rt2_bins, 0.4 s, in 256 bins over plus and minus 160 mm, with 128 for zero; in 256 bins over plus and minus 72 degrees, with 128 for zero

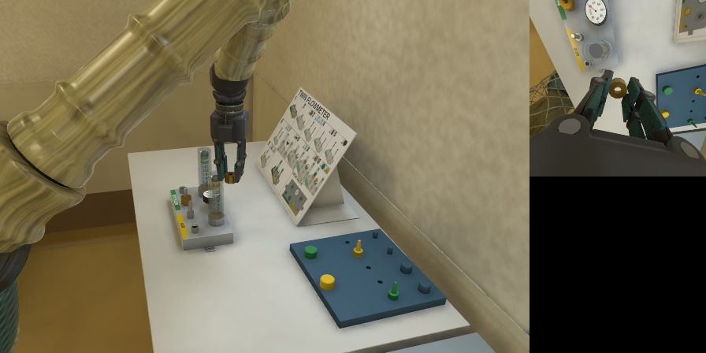R 696 -103 214, 1 -1 -100, 47 -88 1, 27. Base. Camera -102 -822 743, 71 54 -45, 62 -78 3

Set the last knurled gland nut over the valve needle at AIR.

0 121 191 139 128 128 156 207 128 128 128
